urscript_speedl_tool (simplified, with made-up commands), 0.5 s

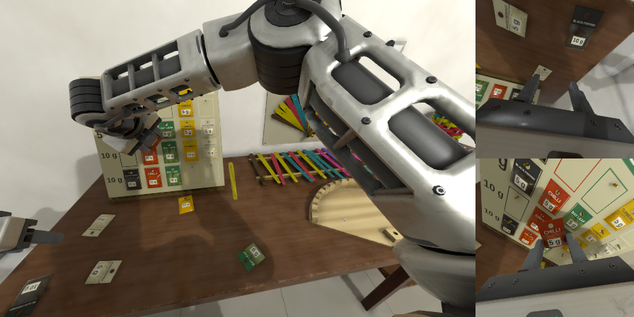R -245 196 411, -13 65 75, 55 -58 60, 45. L -424 326 189, -12 87 48, -97 1 -26, 58. Base. Camera 420, 0 53 85, 100 0 0

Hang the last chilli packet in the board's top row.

right: speedl(in_tool([0.161, 0.061, 0.007, -0.28, 0.56, 1.48]), a=5)
right: rq_move(159)
left: speedl(in_tool([0.113, 0.051, 0.027, -0.04, 0.30, -0.03]), a=5)
left: rq_move(121)
set_base([0.000, 0.000, 0.000])
